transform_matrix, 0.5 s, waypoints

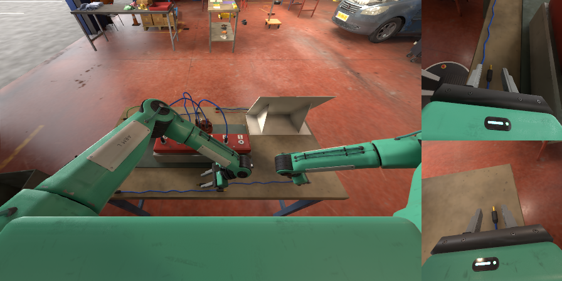R 402 -463 60, 2 -77 -64, -100 -4 1, 44. L 382 31 60, -3 77 -64, 100 5 1, 44. Base. Head 0 53. Camera 130 -3 710, 60 0 -80, 0 -100 0
right matrix: 0.030 -0.999 0.021 0.402 -0.641 -0.035 -0.766 -0.463 0.767 0.009 -0.642 0.060; gripper: 0.044
left matrix: -0.035 0.999 -0.034 0.382 0.642 0.048 0.765 0.031 0.766 0.005 -0.643 0.060; gripper: 0.044
base: 0.000 0.000 0.000
head: 0.000 0.919

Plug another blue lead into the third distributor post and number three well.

right matrix: 0.029 -0.999 0.032 0.400 -0.642 -0.044 -0.766 -0.462 0.766 0.002 -0.642 0.012; gripper: 0.021
left matrix: -0.023 1.000 -0.021 0.382 0.642 0.031 0.766 0.035 0.766 0.004 -0.642 0.012; gripper: 0.021
